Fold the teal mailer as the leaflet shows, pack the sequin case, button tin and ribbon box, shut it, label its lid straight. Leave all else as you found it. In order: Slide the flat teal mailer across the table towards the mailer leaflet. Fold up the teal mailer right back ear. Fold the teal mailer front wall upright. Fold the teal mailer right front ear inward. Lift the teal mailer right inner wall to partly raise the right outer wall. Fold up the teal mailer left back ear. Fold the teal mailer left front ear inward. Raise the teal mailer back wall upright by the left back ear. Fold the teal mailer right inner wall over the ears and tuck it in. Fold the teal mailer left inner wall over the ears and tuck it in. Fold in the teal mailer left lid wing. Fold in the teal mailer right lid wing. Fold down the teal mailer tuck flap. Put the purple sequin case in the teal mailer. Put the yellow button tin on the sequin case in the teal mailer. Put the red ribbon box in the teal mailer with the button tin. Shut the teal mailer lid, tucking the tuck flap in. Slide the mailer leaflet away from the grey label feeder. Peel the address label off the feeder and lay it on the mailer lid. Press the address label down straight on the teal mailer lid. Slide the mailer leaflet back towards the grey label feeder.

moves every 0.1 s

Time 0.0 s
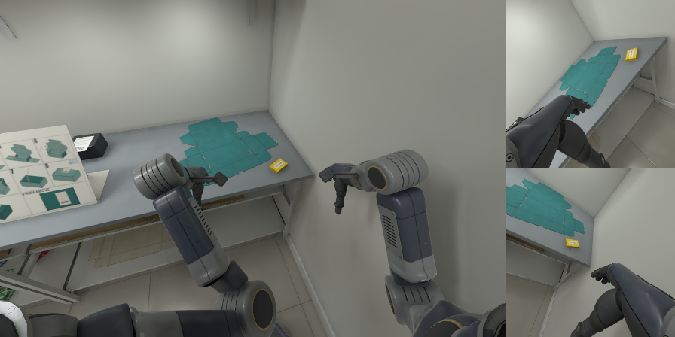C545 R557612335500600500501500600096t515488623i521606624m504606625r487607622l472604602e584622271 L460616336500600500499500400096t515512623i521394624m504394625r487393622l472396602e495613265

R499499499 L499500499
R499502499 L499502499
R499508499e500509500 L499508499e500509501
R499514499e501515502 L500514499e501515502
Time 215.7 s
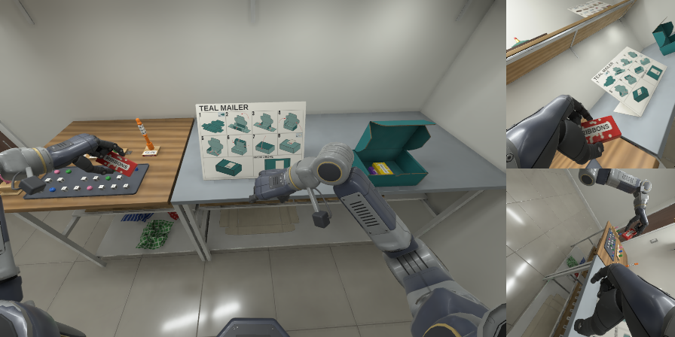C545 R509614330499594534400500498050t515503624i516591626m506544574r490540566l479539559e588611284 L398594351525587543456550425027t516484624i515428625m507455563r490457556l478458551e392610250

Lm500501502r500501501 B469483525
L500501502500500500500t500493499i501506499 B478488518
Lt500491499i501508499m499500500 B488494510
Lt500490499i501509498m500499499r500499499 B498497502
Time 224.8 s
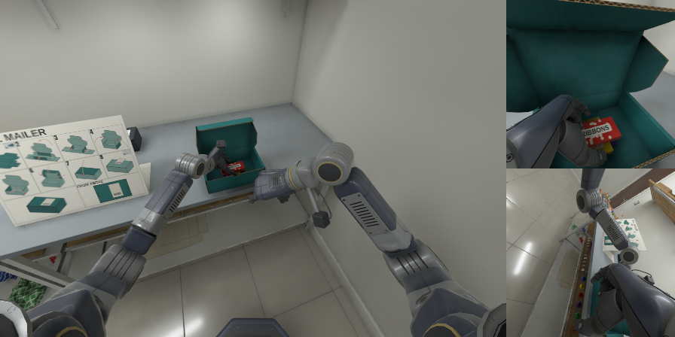C546 R509614330499594534400500498050t515503624i516591626m506544574r490540566l479539559e587611284 L475636388558579521534500406047t515496624i514411625m506456574r490459565l478460558e421618284

L502470494r500501501
L505468485l501501501
L509477471
L505487468501502503500e495507488
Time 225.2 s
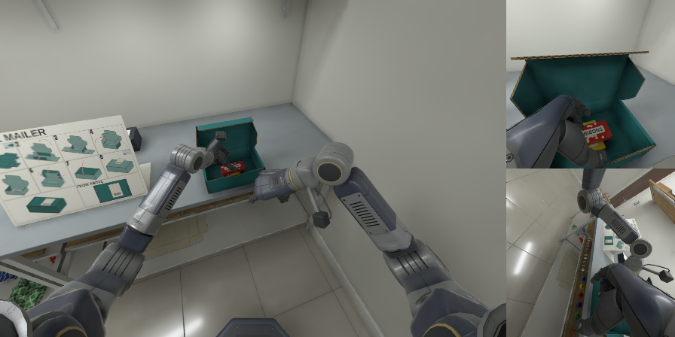C546 R509614330499594534400500498050t515503624i516591626m506544574r490540566l479539559e587611284 L478624381558579521534501406047t515496624i514411625m506456574r490460566l479461559e421618283

L494493476503507508500
L486496485504512512500
L483497488504513513500
L482496488505512513500
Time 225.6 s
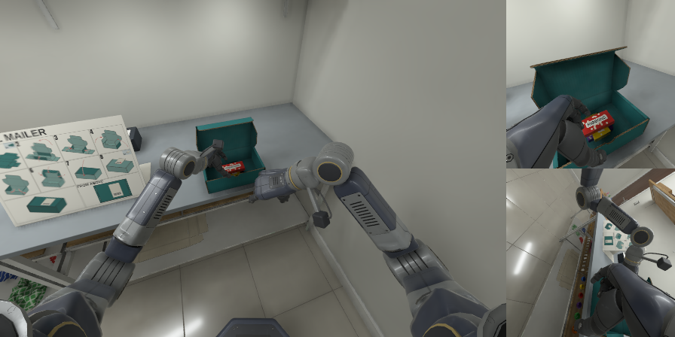C546 R509614330499594534400500498050t515503624i516591626m506544574r490540566l479539559e587611284 L474622374549585519521509403047t515496624i514411625m506456574r490460566l479461559e415618279

L483496487505512513500
L483496487505513513500
L483496488505512513500
L483496488505512513500
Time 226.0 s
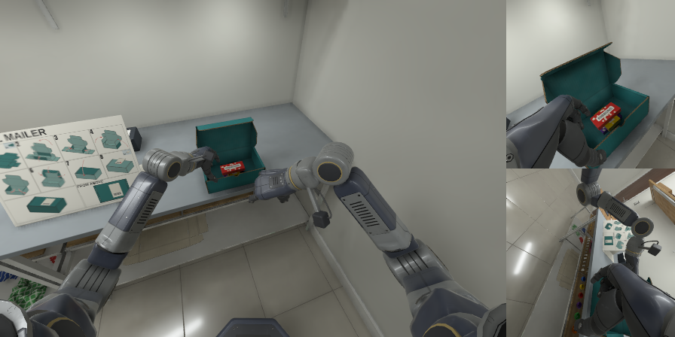C546 R509614330499594534400500498050t515503624i516591626m506544574r490540566l479539559e587611284 L466621369535592518500519402047t515496624i514411625m506456574r490460566l479461559e410618275

L483495488504512514500e483492494
L483495489504512514500e483490495
L483495489505512513500e485492493
L481496493505511510500
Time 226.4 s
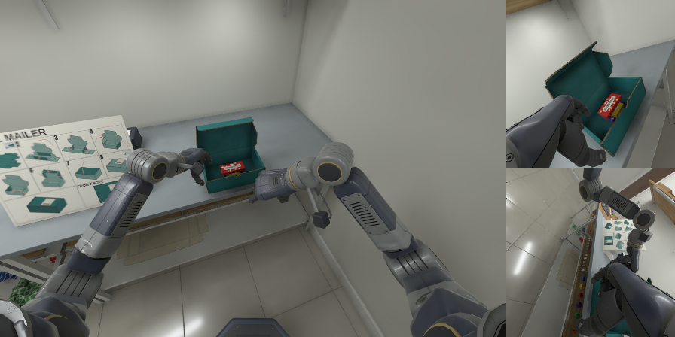C546 R509614330499594534400500498050t515503624i516591626m506544574r490540566l479539559e587611284 L456619364516597520475524406047t515496624i514411625m506456574r490460566l479461559e403615272

L478496501505508506500
L474498511505505500500
L471500520505502494500
L472501524504499491500
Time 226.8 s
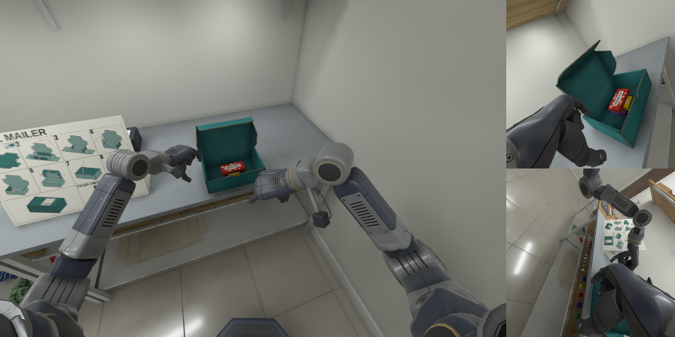C545 R509614330499594534400500498050t515503624i516591626m506544574r490540566l479539559e587611284 L445619368517595526467531411047t515496624i514411625m506456574r490460566l479461559e400614268

L477501523504498491500
L491501516504497494500
L509500506502495497500
L520499501501495499500
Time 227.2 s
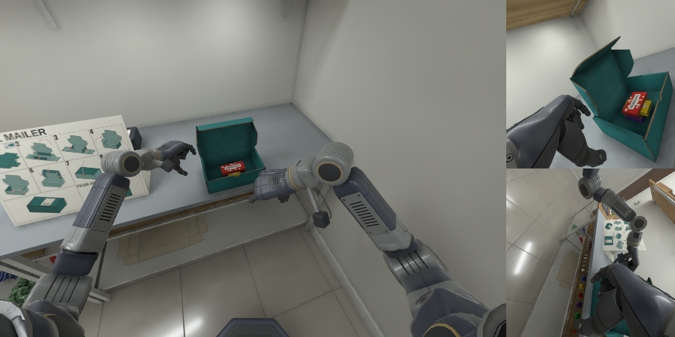C546 R509614330499594534400500498050t515503624i516591626m506544574r490540566l479539559e587611284 L440619376525592531474537411047t515496624i514411625m506456574r490460566l479461559e401615269

L522499501500495500500e506502506
L516500501500496500500e504500506
L508499500i501500500
L497499498
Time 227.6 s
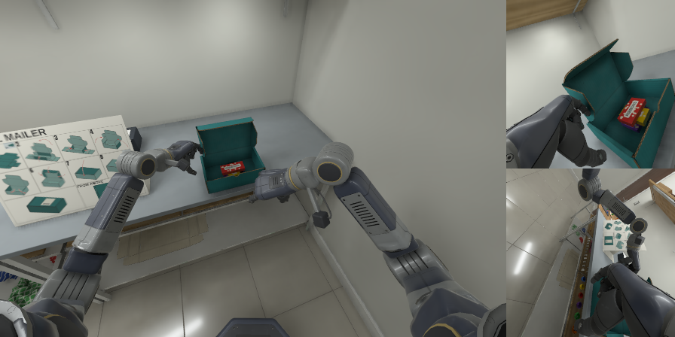C546 R509614330499594534400500498050t515503624i516591626m506544574r490540566l479539559e587611284 L448619377523592533480538410047t515496624i514412625m506456574r490460566l479461559e403615271

L485499495500502500500i501499500
L484494490498501502500
L493486485496498505500
L503479482494495507500
